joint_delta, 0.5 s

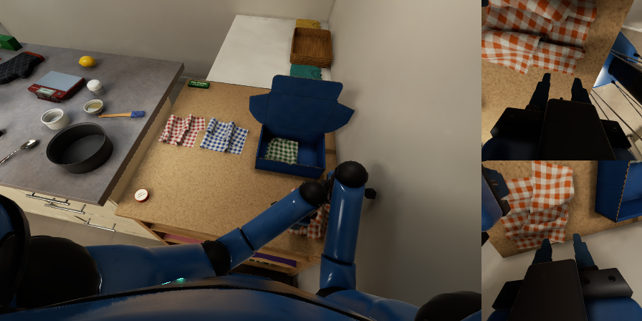R joints 5 0 120 -4 -108 -93, 459 -259 132, 21 -9 -97, 98 -4 22, 41. L joints -52 20 84 0 -104 -42, 374 -154 68, 0 0 -100, -100 7 0, 41. Torso joints 717. Base. Head 7 56. Camera 103 15 830, 55 6 -83, 12 -99 0

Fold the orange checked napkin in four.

R550489509588526500500 L494503484499512504500
